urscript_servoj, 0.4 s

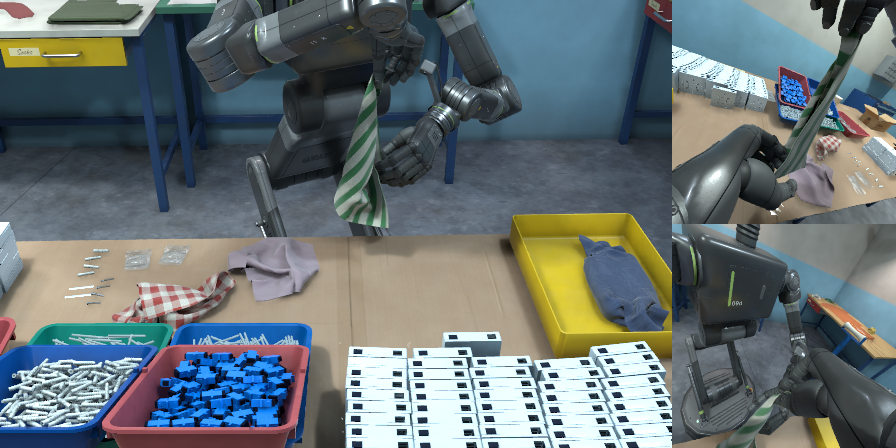R joints 89 31 -62 77 131 -111 -53, 403 -129 373, -30 -4 -95, -52 85 13, 0, tips 12 43 125, 20 52 126, 4 51 127, -13 47 122, -28 49 109. L joints 29 21 -47 113 54 -49 53, 368 -110 176, -33 -81 -49, -93 38 0, 21, tips 15 -29 124, 21 -65 125, 4 -65 125, -12 -65 122, -27 -68 109. Torso joints 297. Base. Camera 1424 -715 808, -76 37 -53, 44 90 -1
servoj([1.5472, 0.5364, -1.0772, 1.3416, 2.2884, -1.9366, -0.9198]) # right
rq_move(255) # right
set_thumb([0.012, 0.043, 0.125]) # right
set_index([0.020, 0.052, 0.126]) # right
set_middle([0.004, 0.051, 0.127]) # right
set_ring([-0.013, 0.047, 0.122]) # right
set_little([-0.028, 0.049, 0.109]) # right
servoj([0.4977, 0.3584, -0.8187, 1.9807, 0.9362, -0.8521, 0.9326]) # left
rq_move(200) # left
set_thumb([0.015, -0.029, 0.124]) # left
set_index([0.021, -0.065, 0.125]) # left
set_middle([0.004, -0.065, 0.125]) # left
set_ring([-0.012, -0.065, 0.122]) # left
set_little([-0.027, -0.068, 0.109]) # left
set_torso([0.297])
set_base([0.000, 0.000, 0.0000])

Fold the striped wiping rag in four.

set_thumb([0.017, 0.064, 0.117]) # right
set_index([0.020, 0.037, 0.120]) # right
set_middle([0.005, 0.042, 0.123]) # right
set_ring([-0.013, 0.048, 0.122]) # right
servoj([0.5138, 0.3419, -0.8218, 1.9556, 0.9396, -0.8522, 0.9281]) # left
rq_move(237) # left
set_thumb([0.015, -0.037, 0.124]) # left
set_index([0.021, -0.058, 0.125]) # left
set_middle([0.004, -0.056, 0.125]) # left
set_ring([-0.012, -0.055, 0.122]) # left
set_little([-0.027, -0.059, 0.109]) # left
